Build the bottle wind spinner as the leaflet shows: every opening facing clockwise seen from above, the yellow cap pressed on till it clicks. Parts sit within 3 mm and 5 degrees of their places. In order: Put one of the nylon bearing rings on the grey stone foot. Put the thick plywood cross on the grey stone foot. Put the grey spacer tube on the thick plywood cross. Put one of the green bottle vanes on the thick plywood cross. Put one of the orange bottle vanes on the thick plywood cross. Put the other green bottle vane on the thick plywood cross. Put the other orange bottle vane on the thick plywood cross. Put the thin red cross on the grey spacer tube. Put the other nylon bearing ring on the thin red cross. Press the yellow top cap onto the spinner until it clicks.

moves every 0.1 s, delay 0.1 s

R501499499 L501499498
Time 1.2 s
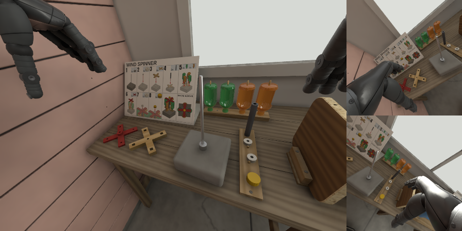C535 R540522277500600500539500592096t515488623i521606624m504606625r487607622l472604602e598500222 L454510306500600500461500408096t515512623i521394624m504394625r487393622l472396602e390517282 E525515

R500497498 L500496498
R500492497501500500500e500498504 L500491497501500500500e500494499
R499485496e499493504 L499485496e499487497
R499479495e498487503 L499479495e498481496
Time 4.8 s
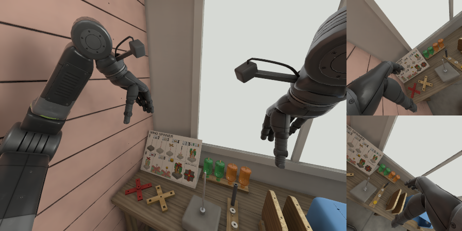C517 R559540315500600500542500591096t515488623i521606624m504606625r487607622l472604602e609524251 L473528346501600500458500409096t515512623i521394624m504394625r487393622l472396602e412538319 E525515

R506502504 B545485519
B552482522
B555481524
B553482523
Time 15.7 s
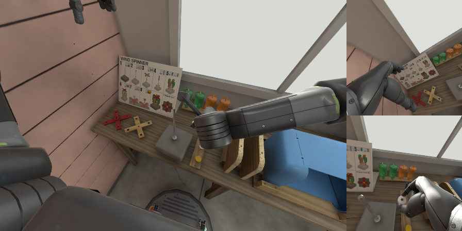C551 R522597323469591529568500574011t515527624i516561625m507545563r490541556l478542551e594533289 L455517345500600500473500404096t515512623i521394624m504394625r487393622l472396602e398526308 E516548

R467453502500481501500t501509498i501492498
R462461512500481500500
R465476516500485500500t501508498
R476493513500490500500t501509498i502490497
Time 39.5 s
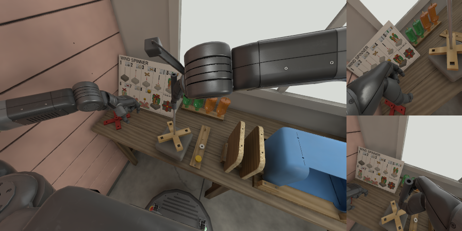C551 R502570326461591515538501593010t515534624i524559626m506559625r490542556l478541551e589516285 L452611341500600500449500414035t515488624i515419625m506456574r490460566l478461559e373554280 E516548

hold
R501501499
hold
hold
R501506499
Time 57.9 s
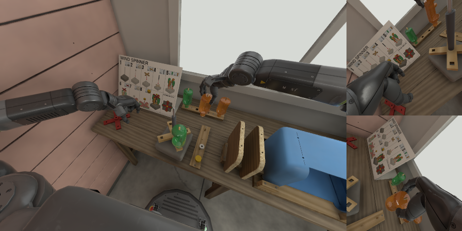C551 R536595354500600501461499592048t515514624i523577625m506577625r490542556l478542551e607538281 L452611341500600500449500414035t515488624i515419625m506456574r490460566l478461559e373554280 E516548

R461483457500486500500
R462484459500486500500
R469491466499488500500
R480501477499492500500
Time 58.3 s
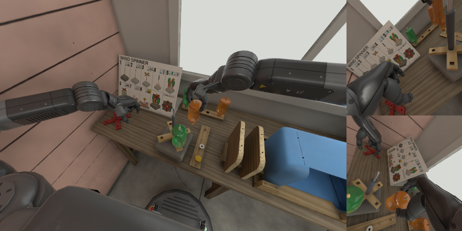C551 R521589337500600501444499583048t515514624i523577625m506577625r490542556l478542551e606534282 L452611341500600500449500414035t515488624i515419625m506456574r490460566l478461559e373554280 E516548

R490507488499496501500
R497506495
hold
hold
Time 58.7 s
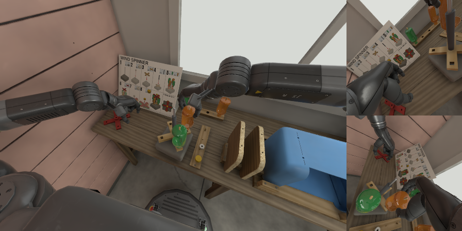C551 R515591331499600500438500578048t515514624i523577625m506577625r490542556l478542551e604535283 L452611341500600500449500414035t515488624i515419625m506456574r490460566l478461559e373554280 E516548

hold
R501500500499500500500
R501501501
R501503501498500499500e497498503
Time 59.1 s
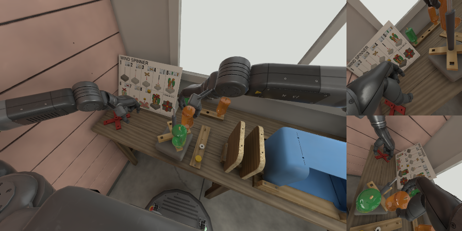C551 R515591331499600499438500578048t515514624i523577625m506577625r490542556l478542551e604535283 L452611341500600500449500414035t515488624i515419625m506456574r490460566l478461559e373554280 E516548

R502504500e497498501
R501504500
R501504499
hold
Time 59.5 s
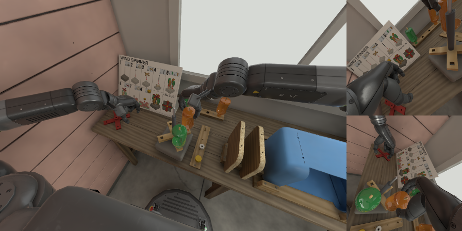C551 R515593332500600497438502578048t515514624i523577625m506577625r490542556l478542551e603534284 L452611341500600500449500414035t515488624i515419625m506456574r490460566l478461559e373554280 E516548

hold
hold
R500504499
R500508498500499500500
R500508498
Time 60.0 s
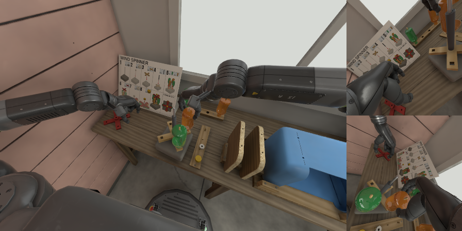C551 R515594332500600498438502578048t515514624i523577625m506577625r490542556l478542551e603535284 L452611341500600500449500414035t515488624i515419625m506456574r490460566l478461559e373554280 E516548

hold
hold
hold
R501499498500503500500
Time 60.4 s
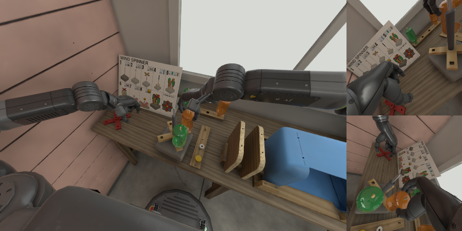C551 R515596331500600497437502578048t515514624i523577625m506577625r490542556l478542551e603536284 L452611341500600500449500414035t515488624i515419625m506456574r490460566l478461559e373554280 E516548

R502499496501507500500
R503499493501512500500
R503499491500515500500
R502499490500517500500
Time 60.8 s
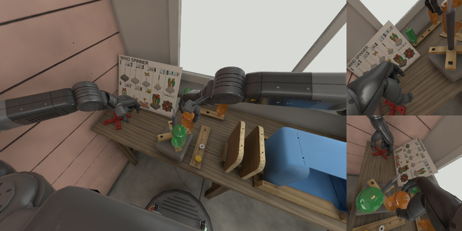C551 R516596330500600498446502584048t515514624i523577625m506577625r490542556l478542551e603536284 L452611341500600500449500414035t515488624i515419625m506456574r490460566l478461559e373554280 E516548

R501499490500518500500
R501499489500518500500
R501499490500518500500
R500499490500518500500
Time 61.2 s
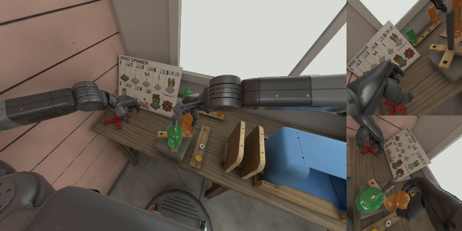C551 R516596326499600498468502595048t515514624i523577625m506577625r490542556l478542551e601534285 L452611341500600500449500414035t515488624i515419625m506456574r490460566l478461559e373554280 E516548

R499499490500518500500m501493499r500501499
R499499489500518500500
R498500490500518500500
R498500490500518500500e479493509
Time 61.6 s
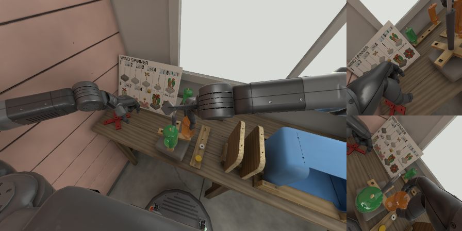C551 R516596322499600498492501600048t515514624i523577625m507577625r490543556l478542551e597533287 L452611341500600500449500414035t515488624i515419625m506456574r490460566l478461559e373554280 E516548

R497499490500518500500
R497499490500518500500
R496500491499518500500
R495499492499518500500
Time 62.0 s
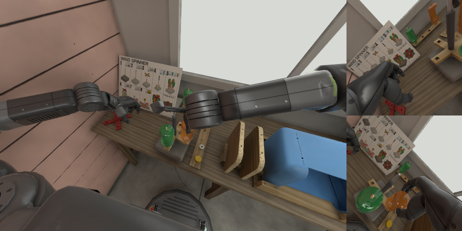C551 R514597319498600499517501599048t515514624i523577625m507577625r490543556l478542551e590531291 L452611341500600500449500414035t515488624i515419625m506456574r490460566l478461559e373554280 E516548

R495499492500518499500
R495499492500518499500
R494499492500518500500
R494499493500517500500
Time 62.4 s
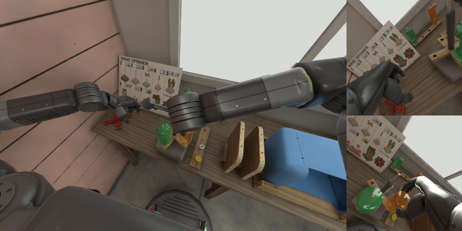C551 R512597316499600499540501592048t515514624i523577625m507577625r490543556l478542551e581531294 L452611341500600500449500414035t515488624i515419625m506456574r490460566l478461559e373554280 E516548

R493500493500517500500e474495505
R493500494500518500500e475493504
R493499494500518500500
R493499495500518500500
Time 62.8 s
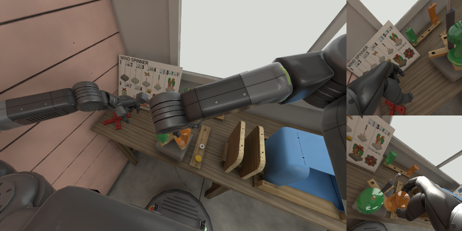C551 R509596314498600500561501579048t515514624i523577625m507577625r490543556l478542551e572529296 L452611341500600500449500414035t515488624i515419625m506456574r490460566l478461559e373554280 E516548

R493499495500517500500
R494500497500513500500
R496499498500508500500t502514498
R499500499499504500500
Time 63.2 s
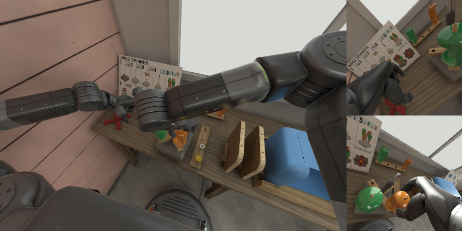C551 R506596312498600500576501565048t515514624i523577625m507577625r490543556l478542551e564530298 L453611341500600500449500414035t515488624i515419625m506456574r490460566l478461559e373554280 E516548

hold
hold
R501499499
hold
Rt501507500i499497500m500497500
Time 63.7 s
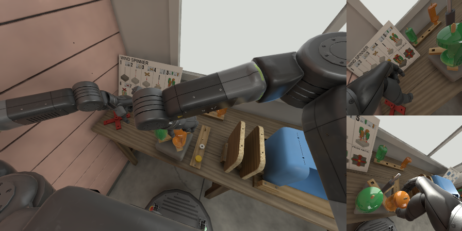C551 R506596312498600499578502563048t515514624i523577625m507577625r490543556l478542551e563530298 L453611341500600500449500414035t515488624i515419625m506456574r490460566l478461559e373554280 E516548

Rt499500500i500499500m500499500
R501498499t500499500i500501500m500501500
Rt500499500i500502500m500502500
R501498500t500499500i500503500m500503500
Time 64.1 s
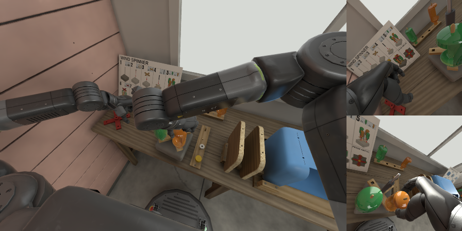C551 R506596312498600499577502563051t515512624i523578625m507578626r490543556l478542551e563530298 L453611341500600500449500414035t515488624i515419625m506456574r490460566l478461559e373554280 E516548

R501498500t500498500i500503500m500503500
R501497500t500492500i500508500m500509500r500499504l501498502
R501496499t500493500i500508500l501498503
R501490499t500495500m499506500r500498507l501498506
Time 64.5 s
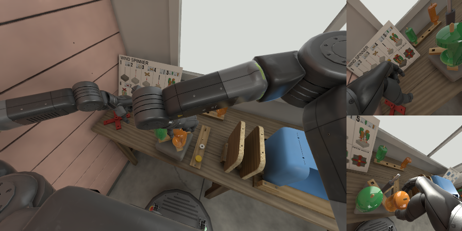C551 R506595312498600499577502563062t515508624i523584626m507585626r490542557l479541552e563530298 L453611341500600500449500414035t515488624i515419625m506456574r490460566l478461559e373554280 E516548

R501482499t500499500l500499505
R506476503501499500500t500499500i500502500m499501500r500500504l500499503
R514475508501497500500r500500502l500500502
R523481519500493500500r500500502l500500502e526485491
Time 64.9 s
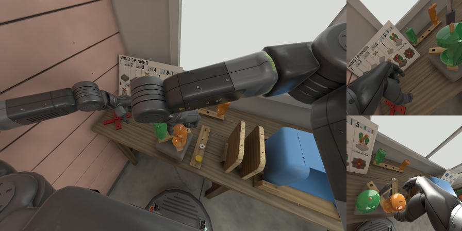C551 R507588313498600500577501564069t515504624i524589625m506588626r490541563l479539557e565526297 L453611341500600500449500414035t515488624i515419625m506456574r490460566l478461559e373554280 E516548

R530489532500489500500e532490490
R530498545500487500500r500500502e532499492
R522505553500486500500e523509497
R513510556500486500500e511512501
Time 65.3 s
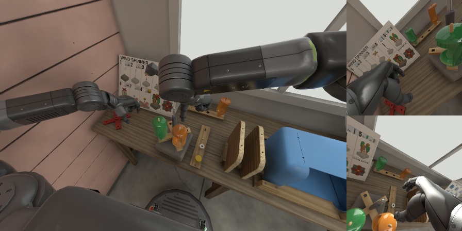C551 R517585327498600499567502574070t515504624i523589625m506589626r490541566l478539559e576523293 L452611341500600500449500414035t515488624i515419625m506456574r490460566l478461559e373554280 E516548

R507512558501486500500
R505513558501486500500
R503514557501486500500
R502514558501486500500
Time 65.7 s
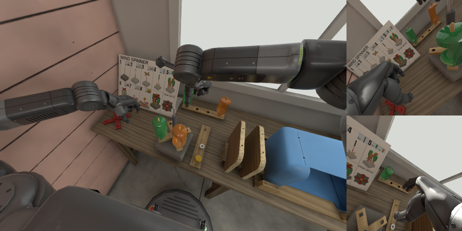C551 R520589349499600498552502586070t515504624i523589625m506589626r490541566l478539559e579528294 L452610340500600500449500414035t515488624i515419625m506456574r490460566l478461559e373553279 E516548

R502514558502486500500
R502515558502487500500
R501514557502487500500e477530510
R500514553502487500500e474538510
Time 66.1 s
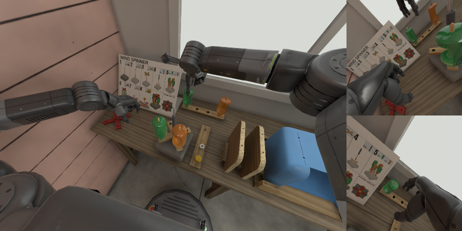C551 R521595372500600499535501594070t515504624i523589625m506589626r490541566l478539559e574536297 L452610340500600500449500414035t515488624i515419625m506456574r490460566l478461559e373553279 E516548

R500516547502488501500e470539509
R500520534501491501500e472533505
R500520519e480523502
R499517506
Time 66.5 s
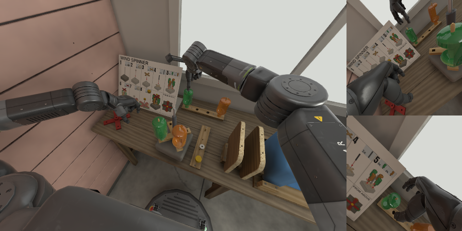C551 R522602390500600499521501598070t515504624i524589625m506589626r490541566l478539559e564549300 L452611341500600500449500414035t515488624i515419625m506456574r490460566l478461559e373554279 E516548

R499508500
hold
R500499499
hold
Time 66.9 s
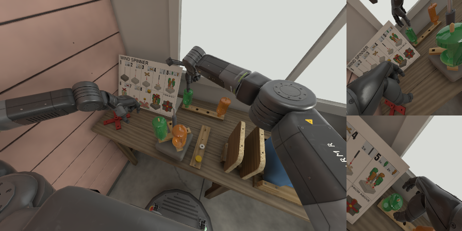C551 R522606391500600500521500598070t515504624i524589625m506589626r490541566l478539559e561553300 L452611340500600500449500414035t515488624i515419625m506456574r490460566l478461559e373554280 E516548

hold
hold
hold
R500508498
R500516498
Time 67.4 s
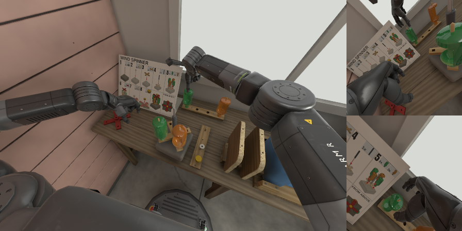C551 R521606391499600500521500598070t515504624i524589625m506589626r490541566l478539559e561553300 L452611340500600500449500414035t515488624i515419625m506456574r490460566l478461559e373554279 E516548

R500522498501500499500
R500521499t500503500i500498500m500497500
R500516499t500505500i500495500m500495500
R500508499t500505500
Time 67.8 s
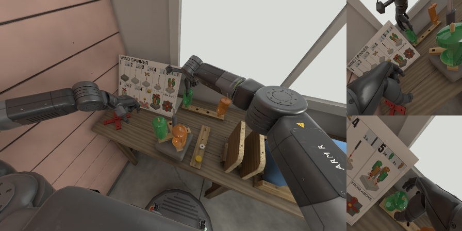C551 R521615391500600501521499598068t515505624i523589625m506588626r490541566l478539559e560557300 L452611340500600500449500414035t515488624i515419625m506456574r490460566l478461559e373554279 E516548

R501503498t500505500i500495500m500495500
Rt500505500i500495500m500495500
Ri500495500m500495500
Rt500504500i500495500m500495500
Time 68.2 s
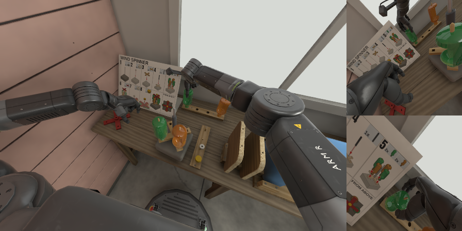C551 R521616390500600501521499598056t515511624i523582625m506581626r490541566l478539559e560558300 L453611340500600500449500414035t515488624i515419625m506456574r490460566l478461559e373554280 E516548

Rt500499500i500495500m500499500
Ri500495500
Rt500504500i500499500m500498499
Rt500512499i500498499m500495498r500500498l501500498
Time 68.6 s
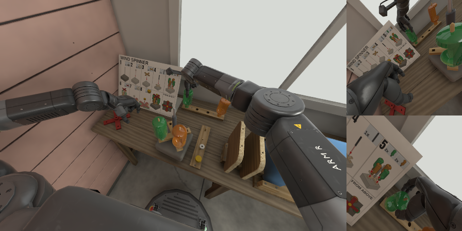C551 R521616391500600501521499598054t515510624i524578626m506580626r490541566l478539559e560558300 L452611340500600500449500414035t515488624i515419625m506456574r490460566l478461559e373554280 E516548

Rt501518498i500496499m500493498r500500497
R501493499t501516498i499494499l501500497
R501483499i499492499m500491498r500500497
R500473496500499500500t501514498r500500497l501500498
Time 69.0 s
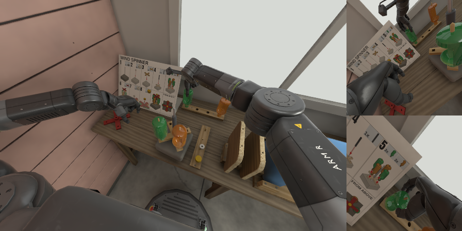C551 R521615391500600501521499598050t515514624i524578625m506579625r490541563l479539557e560558300 L452611340500600500449500414035t515488624i515419625m506456574r490460566l478461559e373554279 E516548

R498470491500498500500l500500498
R494470481500493500500m500492499r500500497l500500498
R490472465500487500500
R489475452500483500500r500500497l500501498
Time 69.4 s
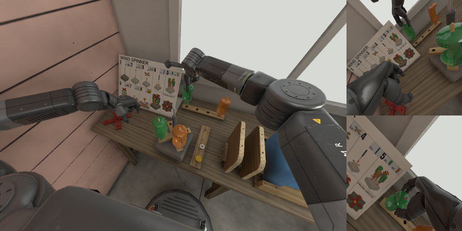C551 R519604386501600501515499599048t516514624i523577625m506577625r490540560l479539554e565552300 L453611340500600500449500414035t515488624i515419625m506456574r490460566l478461559e373554279 E516548

R493478444499481500500
R496481441499481501500
R498482440499480501500t500514498r499501498l500501498
R498483441499480500500
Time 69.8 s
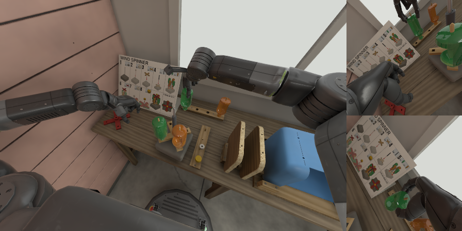C551 R516596365500600501490499599048t516514624i523577625m506577625r490540558l479540553e583546296 L452611341500600500449500414035t515488624i515419625m506456574r490460566l478461559e373554280 E516548

R499483441499480500500
R499484442499481500500r500502499l500501499
R499484444499482500500
R498490453499485500500
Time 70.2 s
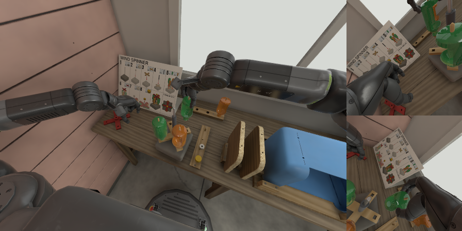C551 R516590343500600501465499594048t515514624i523577625m506577625r490542556l478541551e597542289 L452611341500600500449500414035t515488624i515419625m506456574r490460566l478461559e373554280 E516548

R499501469499490500500
R500507485499494500500
R501506494
hold
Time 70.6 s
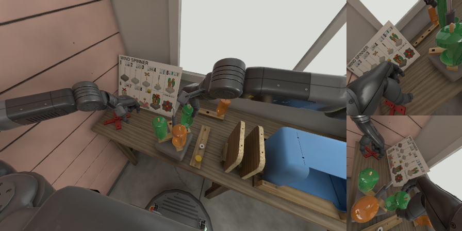C551 R515590332500600501453499588048t515514624i523577625m506577625r490543556l478542550e602542286 L452611341500600500449500414035t515488624i515419625m506456574r490460566l478461559e373554280 E516548

hold
hold
R500500499
R500502499499500498500
R501504499
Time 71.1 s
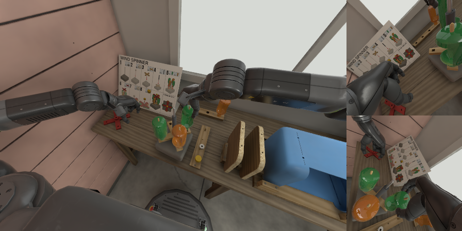C551 R515591332500600500453500588048t515514624i523577625m506577625r490543556l478542550e603542286 L452611341500600500449500414035t515488624i515419625m506456574r490460566l478461559e373554280 E516548

R501504499499500498500
R501505499500500499500
R501505499
hold
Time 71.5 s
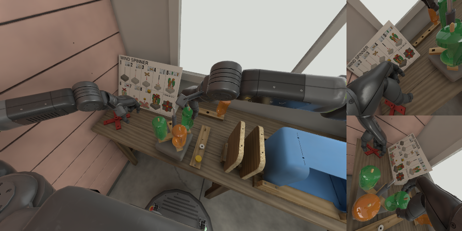C551 R515593332503600499453502588048t515514624i523577625m506577625r490543556l478542550e602542286 L452611341500600500449500414035t515488624i515419625m506456574r490460566l478461559e373554280 E516548

hold
hold
R501504499
R501508499
R501507499
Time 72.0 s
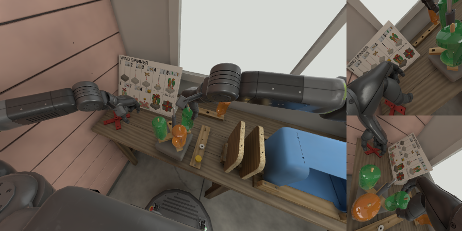C551 R515594332503600499453502588048t515514624i523577625m506577625r490543556l478542550e602543286 L452611341500600500449500414035t515488624i515419625m506456574r490460566l478461559e373554280 E516548

hold
hold
hold
R501499498500502500500
R501499496500506500500
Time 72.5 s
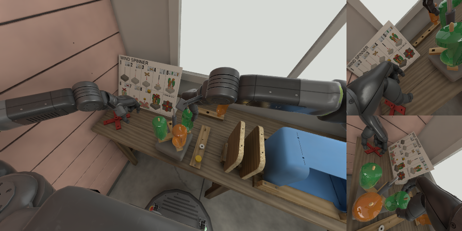C551 R515596332503600499453502588048t515514624i523577625m506577625r490543556l478542550e602544287 L452611341500600500449500414035t515488624i515419625m506456574r490460566l478461559e373554280 E516548

R502499493500511500500
R502499491500515500500
R503499490500517500500
R502499490501517500500
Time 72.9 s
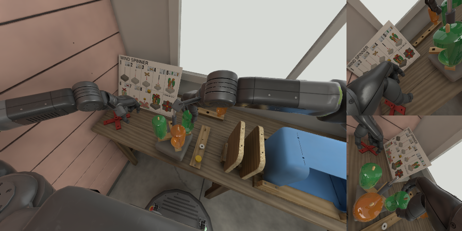C551 R516596330503600499465502594048t515514624i523577625m506577625r490543556l478542550e601544287 L452611341500600500449500414035t515488624i515419625m506456574r490460566l478461559e373554280 E516548

R502499490500517500500
R501499490500517500500
R500500490500517500500
R499500490500517499500
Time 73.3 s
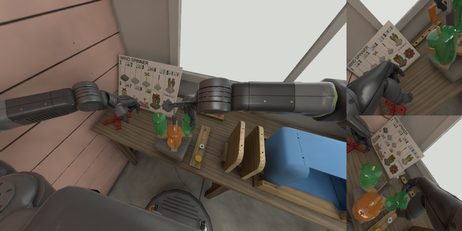C551 R516596326502600499488502599048t515514624i523577625m506577625r490543556l478542550e597543289 L452611341500600500449500414035t515488624i515419625m506456574r490460566l478461559e373554280 E516548

R499499490500517499500
R499499490500517500500
R498499491500517500500
R498499491500516500500
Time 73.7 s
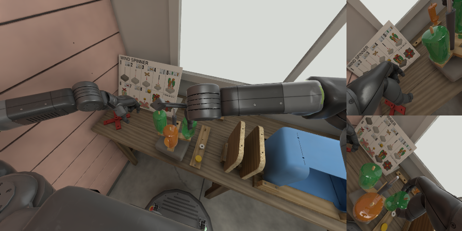C551 R516596323502600499511501599048t515514624i523577625m506577625r490543556l478542550e591542292 L452611341500600500449500414035t515488624i515419625m506456574r490460566l478461559e373554280 E516548

R498499493500513500500
R499499495500508500500
R500500497499504500500
hold
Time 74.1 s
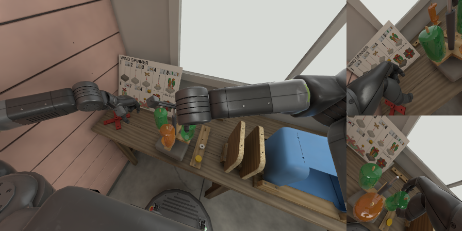C551 R515596320502600498528501596048t515514624i523577625m506577625r490543556l478542550e586541295 L452611341500600500449500414035t515488624i515419625m506456574r490460566l478461559e373554280 E516548

hold
hold
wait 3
R501500500
hold
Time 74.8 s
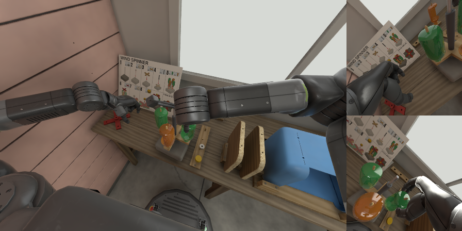C551 R515596320502600497530502595048t515514624i523577625m506577625r490543556l478542550e586542295 L452611341500600500449500414035t515488624i515419625m506456574r490460566l478461559e373554280 E516548

hold
hold
R501499499t500507499i500497500m500496499
R501498499t501500500i500500501m500499500
Rt500499500i500501500m500501500
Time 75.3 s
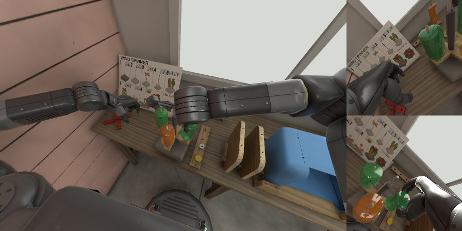C551 R515596320502600497530502596048t515514624i523577625m506577625r490543556l478542550e586542295 L452611341500600500449500414035t515488624i515419625m506456574r490460566l478461559e373554280 E516548

R500498499t500499500i500502500m500502500
R500498499t500499500i500502499m500503500
R501497499t500498500i500503500m500503500
R501496500t500492500i500508500m500509500r500499504l500499503
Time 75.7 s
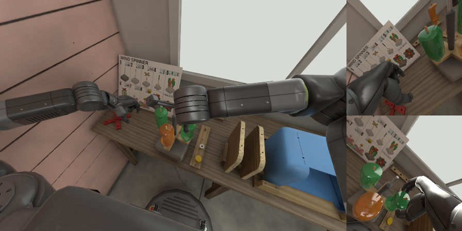C551 R514596320502600497530502596053t516512624i524580625m506580625r490543556l478542550e586541295 L452611341500600500449500414035t515488624i515419625m506456574r490460566l478461559e373554280 E516548

R501494500i500508500e500491499
R501486499t500495500i500506500r500498507l501498506e497482498
R502479500t499500500i500501500m500501500l500499503e500478496 Le499500499
R510479507500501500500t500499500i500502500m500501500r500500503
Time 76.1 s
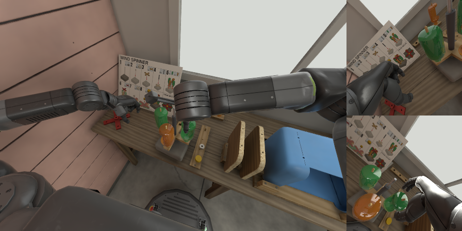C551 R514591320502600498530502596068t515505624i524588625m506588625r490541561l478540555e585537294 L452610340500600500449500414035t515488624i515419625m506456574r490460566l478461559e373553279 E516548

R520484517501503500500r500500502l500500502
R533497528500505500500t500499500r500500502
R541505536501505501500
R545510540501506501500r500500502l501500502
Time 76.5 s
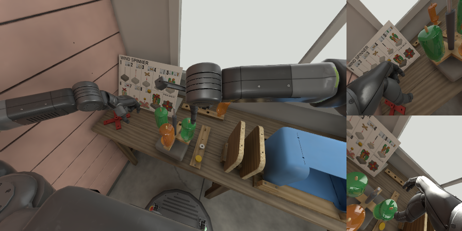C551 R523588328502600498534502594070t515504624i524589625m506589625r490541565l478540557e591534291 L452611341500600500449500414035t515488624i515419625m506456574r490460566l478461559e373554280 E516548

R545512540501506500500r500499501
R545511540501506500500
R545511540501506500500l500499501
R545511540501506500500
